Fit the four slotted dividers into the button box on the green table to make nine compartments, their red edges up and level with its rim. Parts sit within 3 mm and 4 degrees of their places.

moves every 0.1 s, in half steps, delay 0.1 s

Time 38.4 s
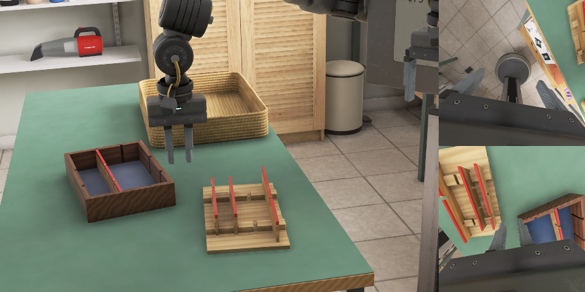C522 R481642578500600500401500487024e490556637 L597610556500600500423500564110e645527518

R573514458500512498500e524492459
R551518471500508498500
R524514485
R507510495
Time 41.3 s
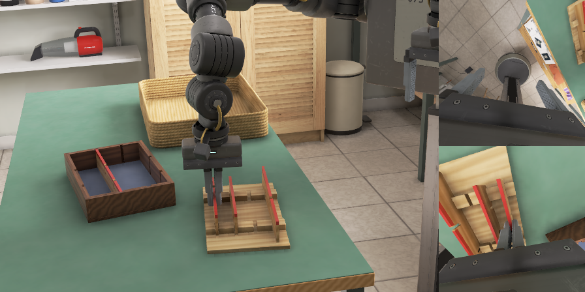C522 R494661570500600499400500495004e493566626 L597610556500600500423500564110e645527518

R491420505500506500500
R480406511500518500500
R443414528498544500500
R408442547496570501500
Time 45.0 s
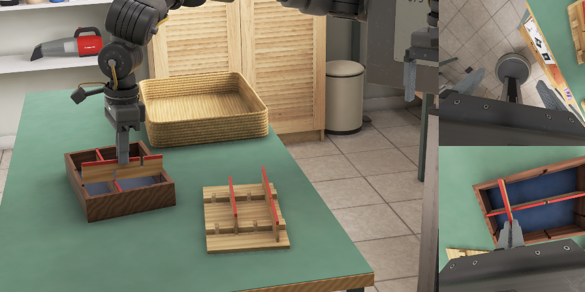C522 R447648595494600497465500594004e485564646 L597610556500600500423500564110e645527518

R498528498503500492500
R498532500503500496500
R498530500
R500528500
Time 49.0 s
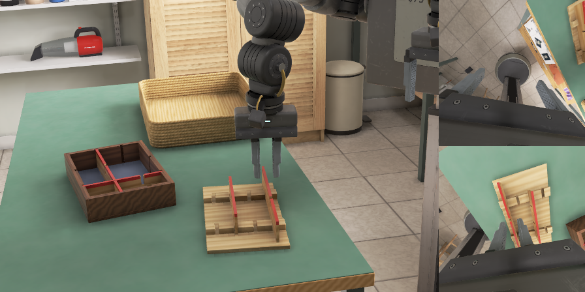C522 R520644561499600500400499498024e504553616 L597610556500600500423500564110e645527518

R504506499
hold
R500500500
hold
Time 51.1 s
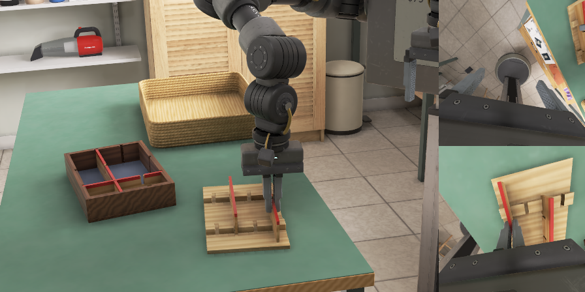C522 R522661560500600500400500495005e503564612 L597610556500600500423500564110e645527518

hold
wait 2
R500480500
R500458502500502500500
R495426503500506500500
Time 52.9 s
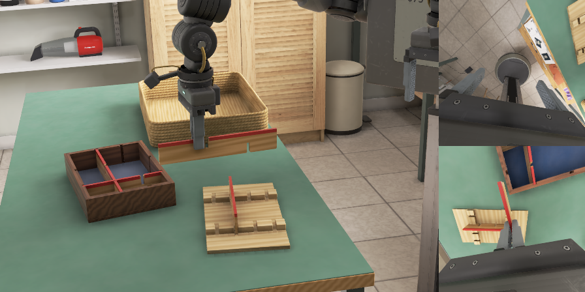C522 R485639591498600499478500598004e488550649 L597610556500600500423500564110e645527518

R415498569502590502500e486512553
R417498569502590502500e491504545
R417496569502590502500e495500538
R417498569502590502500e495502532
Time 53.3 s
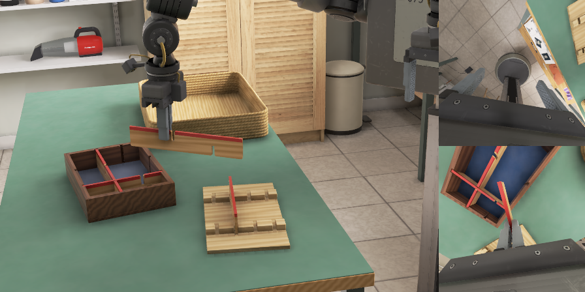C522 R468638605497600502541500591004e485553661 L597610556500600500423500564110e645527518

R420500567502588502500
R429506560502576502500
R443514548502562502500
R463526531502540502500
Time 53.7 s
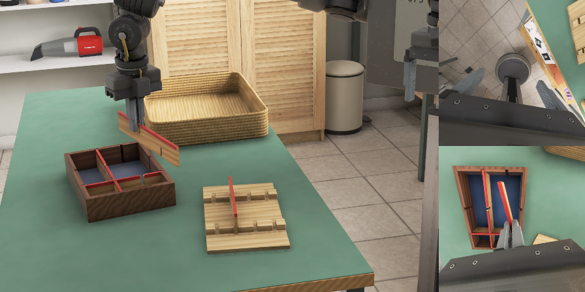C522 R452639619498600504586500552004e484555666 L597610556500600500423500564110e645527518

R484534514502520500500
R496528501
R500514498
hold
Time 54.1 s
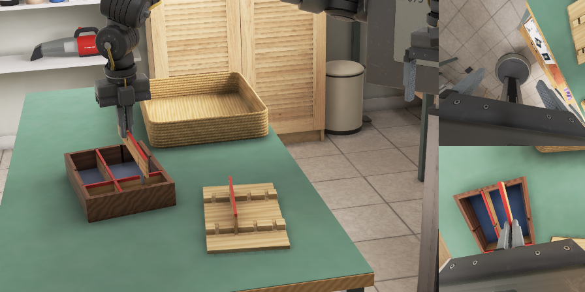C522 R447644623499600506594499534004e482559666 L597610556500600500423500564110e645527518

R502500500
hold
hold
R502508500
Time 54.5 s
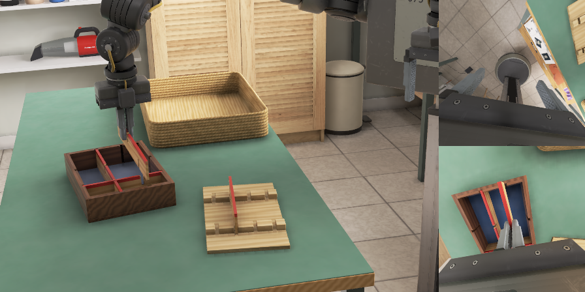C522 R447645623498600506594500534004e482560666 L597610556500600500423500564110e645527518

R502514500500498502500
R502518500
R502516498
R503512496
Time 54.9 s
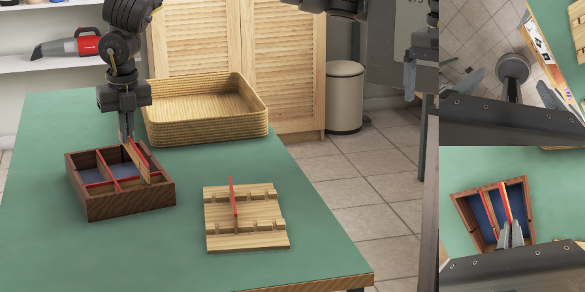C522 R447647623498600506594500535004e482561667 L597610556500600500423500564110e645527518

R503510496498500500500
R500514498496500497500
R500520498492500497500
R500526500492500497500
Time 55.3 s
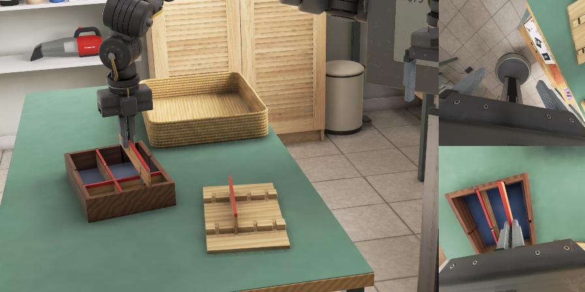C522 R447650622498600504594500535004e482562667 L597610556500600500423500564110e645527518

R500530500
R500534500498500500500
R500534500
R500528500
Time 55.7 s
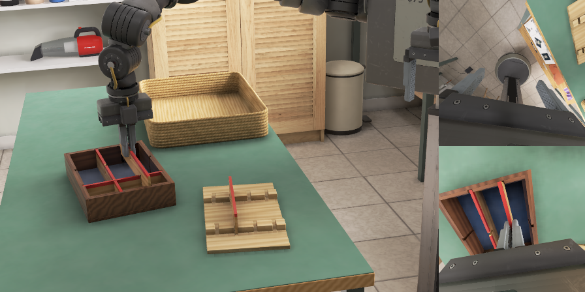C522 R447656623500600501594500535004e481566669 L597610556500600500423500564110e645527518

R500522500
R500516500
R500510500
R500504500
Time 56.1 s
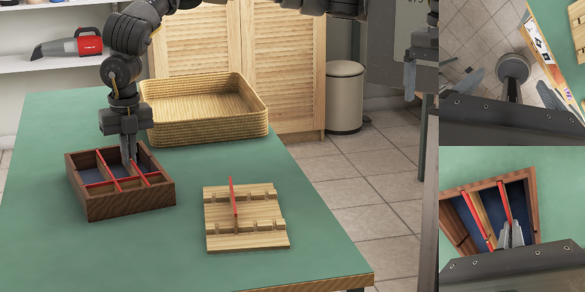C522 R447661623499600501594500535004e480569669 L597610556500600500423500564110e645527518

hold
R500504500
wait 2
R500504500500500500520
hold
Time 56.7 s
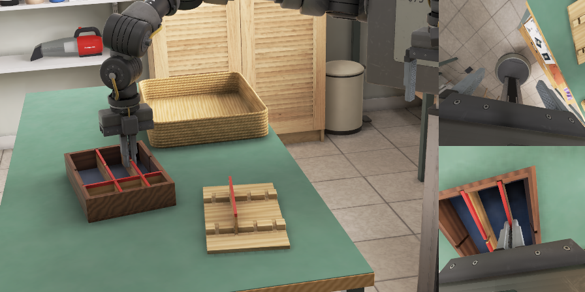C522 R447661623499600500594501535004e480569669 L597610556500600500423500564110e645527518

hold
hold
hold
hold
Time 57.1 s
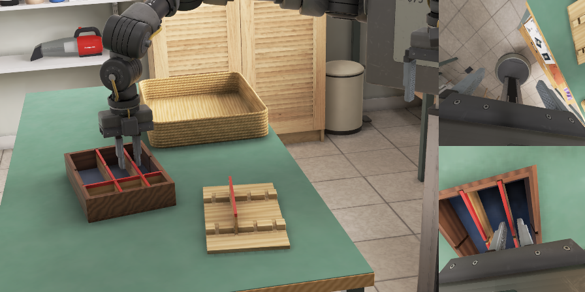C522 R447662623499600500594500535024e480569669 L597610556500600500423500564110e645527518

R502484500
R500458500e504470501
R512428488500502500500
R535410469500504498500
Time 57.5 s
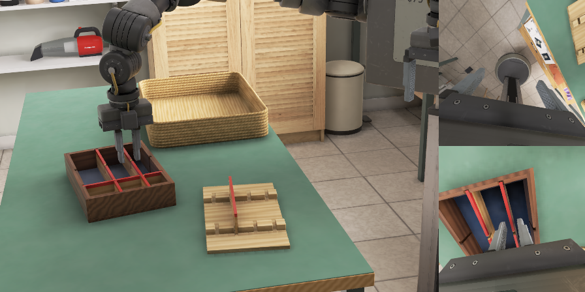C522 R447657623499600500594501535024e481567669 L597610556500600500423500564110e645527518

R563418444498508498500
R582444425500512500500
R593474414500516500500e511474449
R598492409500516498500e516472434
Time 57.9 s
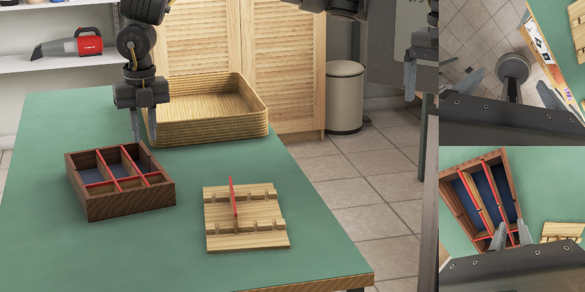C522 R460642610499600500596501529024e483559666 L597610556500600500423500564110e645527518

R600498409500516498500e519478426
R600500409500514498500e520490420
R602500408500514498500
R600500409500516500500
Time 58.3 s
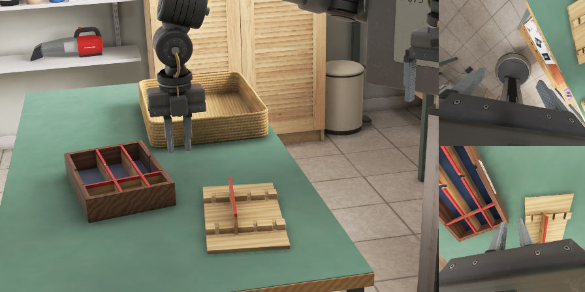C522 R480642592500600500598500518024e486555652 L597610556500600500423500564110e645527518

R595502413500514500500e537486412 L500500500
R586504421498512500500e540484419
R570508437498510500500e534494434
R551516457500508498500
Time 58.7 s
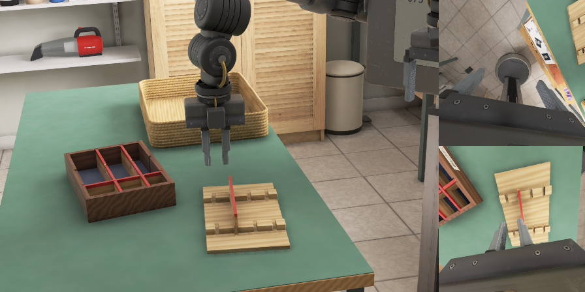C522 R498642575499600500600501508024e493553634 L597610556500600500423500564110e645527518

R530518474500506498500
R512512488
R503506496
hold
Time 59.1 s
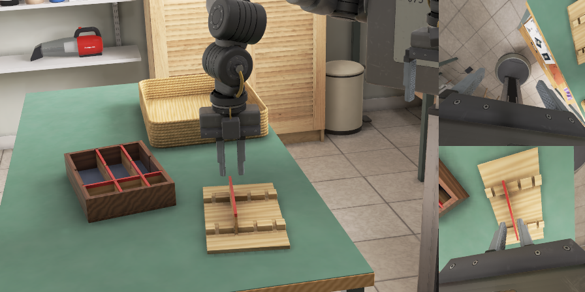C522 R503645570500600501600500505024e496555627 L597610556500600500423500564110e645527518

hold
hold
hold
R497518504
R499536506
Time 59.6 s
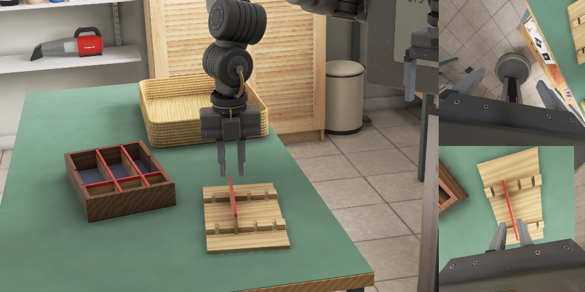C522 R503646570500600500600500505024e496555627 L597610556500600500423500564110e645527518

R499550504
R500548500
R500548500
R500542500
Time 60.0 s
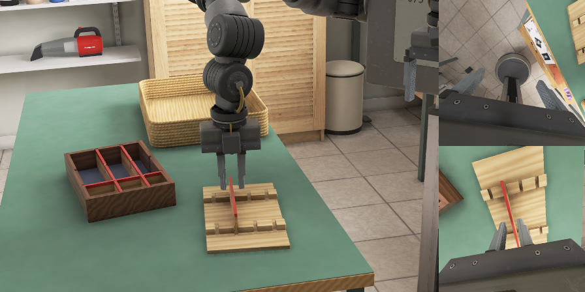C522 R503654570500600500600500505024e495561626 L597610556500600500423500564110e645527518

R500530500
R500518500
hold
hold
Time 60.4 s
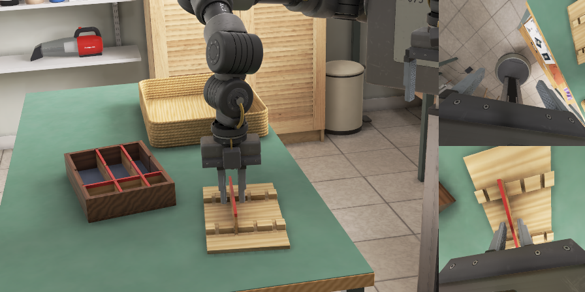C522 R503661570500600500600500505024e494565625 L597610556500600500423500564110e645527518

R500500500498500500476
hold
R500500502
hold
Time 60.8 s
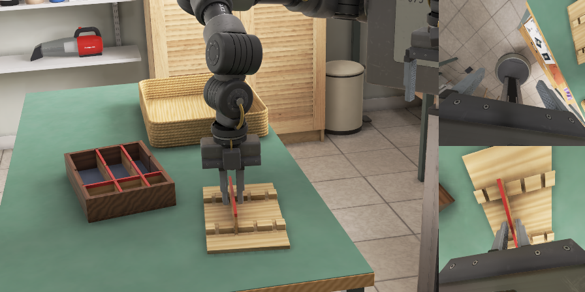C522 R503661570500600500600500505010e494565625 L597610556500600500423500564110e645527518

hold
hold
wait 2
R500480500
R500454500500498500500e505464505
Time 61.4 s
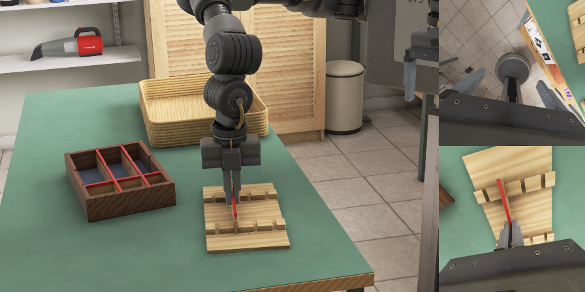C522 R503661570500600500600500505004e494565625 L597610556500600500423500564110e645527518

R493422503500494500500e506444513
R484406514502484500500e504432527
R452414536502458500500e496438544
R421440557504432501500e488452559
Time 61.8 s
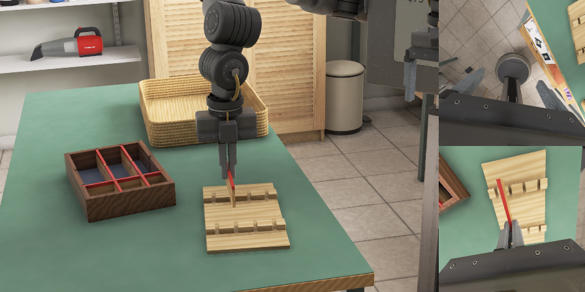C522 R501645572500600500599500513004e494556629 L597610556500600500423500564110e645527518

R397468572504416501500e483466564
R390488577504410503500e483476562
R388494575503408505500e479494562
R390496575503406505500e479504560
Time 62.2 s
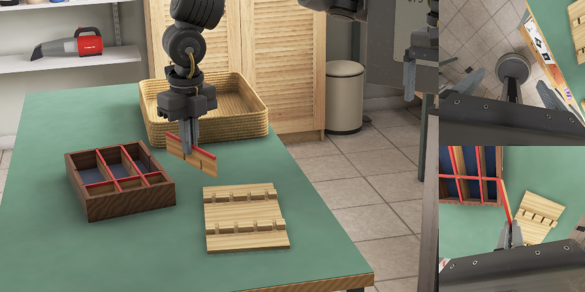C522 R480639587499600502575500566004e491548641 L597610556500600500423500564110e645527518

R390498577503406505500e477514559
R388498575501406504500e480514558
R390498573499408504500e480520554
R395500572499410504500e483524550
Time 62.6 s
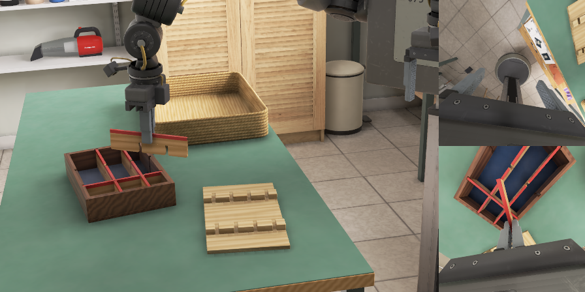C522 R458639602496600501520500598004e487550653 L597610556500600500423500564110e645527518

R410506564499422504500e484528538
R426512550499436506500e486528526
R453528530499460504500e490528515
R478538513500480502500e491532507
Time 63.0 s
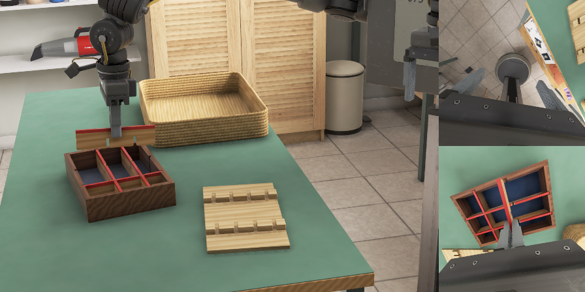C522 R441640614494600498470500595004e484555661 L597610556500600500423500564110e645527518

R495530503e492530503
R500514500e495518505
Re498508502
hold
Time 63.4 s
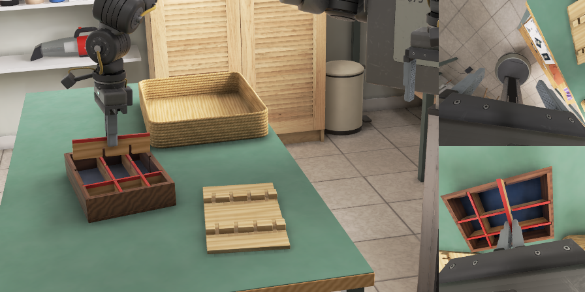C522 R439646615493600497465500594004e483560663 L597610556500600500423500564110e645527518

hold
R500500500
hold
R500504500
R502510500
R502516500
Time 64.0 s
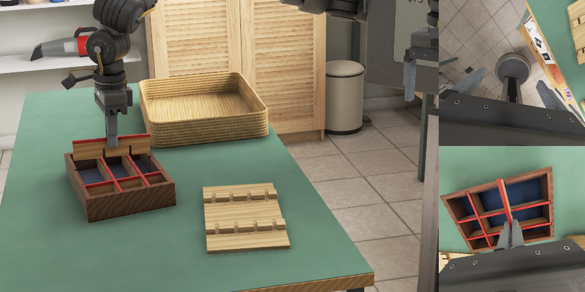C522 R439646615494600497465500594004e482561662 L597610556500600500423500564110e645527518

R500516500
R500514500
R504510501
R506510503502500498500
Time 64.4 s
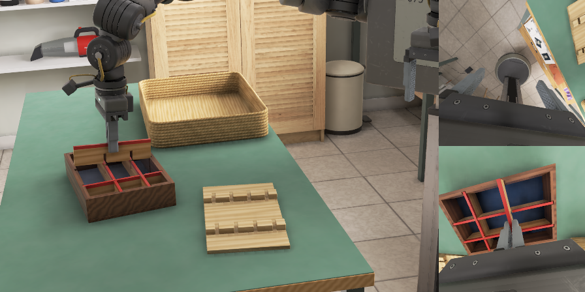C522 R440649615494600497465500594004e482563662 L597610556500600500423500564110e645527518

R502514500505500493500
R500522500506500489500
R500528500503500490500
R500532500503500494500
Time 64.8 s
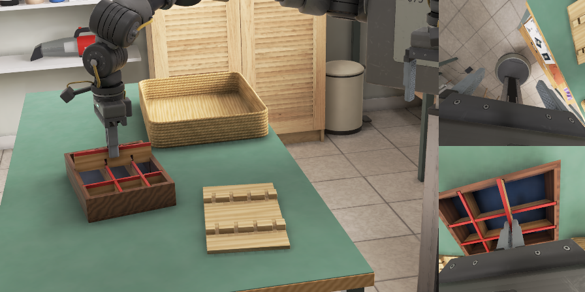C522 R440653615499600500465500594004e482565658 L597610556500600500423500564110e645527518

R500534500
R500530500
R500524500
R500518500
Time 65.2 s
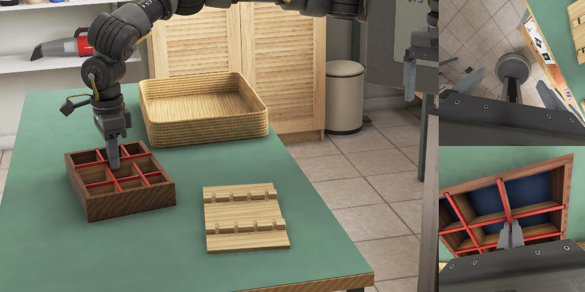C522 R439659615500600501465499594004e482569655 L597610556500600500423500564110e645527518

R500514500
R500508500
hold
hold
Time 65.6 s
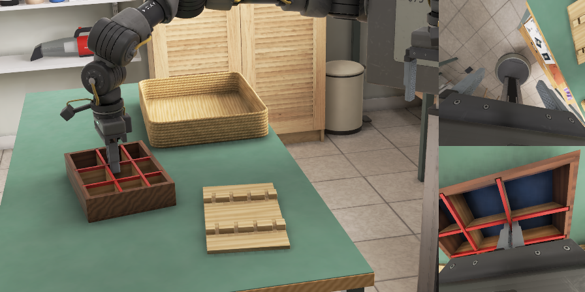C522 R439661615500600501465499594004e482571655 L597610556500600500423500564110e645527518

R500504500500500500520
hold
hold
hold
R500494500
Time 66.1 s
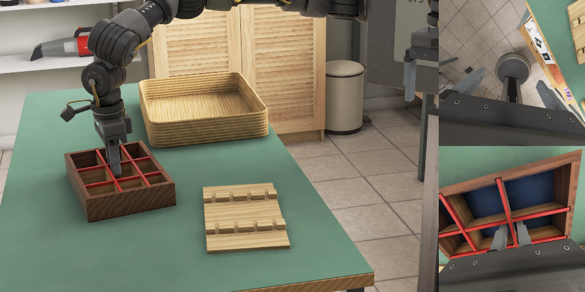C522 R439662615500600501465499594024e482571655 L597610556500600500423500564110e645527518

R502470500
R504440501500498500540
R513408506498494502540
R529390512500488500540
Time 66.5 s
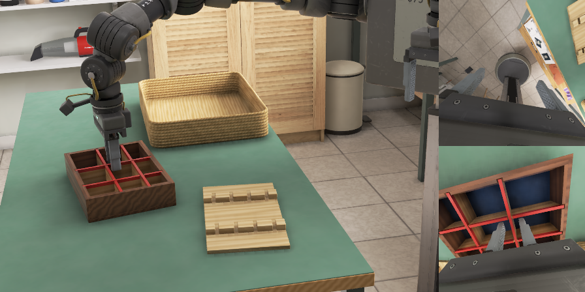C522 R440656615500600501465499594038e482568656 L597610556500600500423500564110e645527518

R548394521500482500540
R559412525500478500540
R553438524500478500529e508456556
R542458518500482498500e511460536
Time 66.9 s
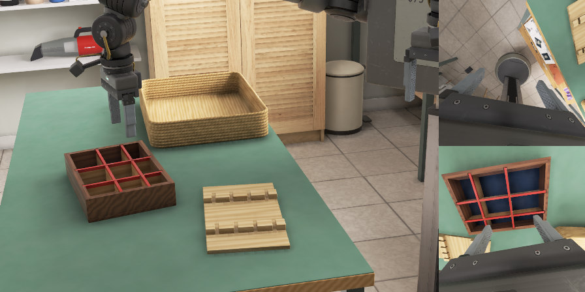C522 R448636619499600500455500589096e483555667 L597610556500600500423500564110e645527518

R523478511
R510492503
R502500500
hold
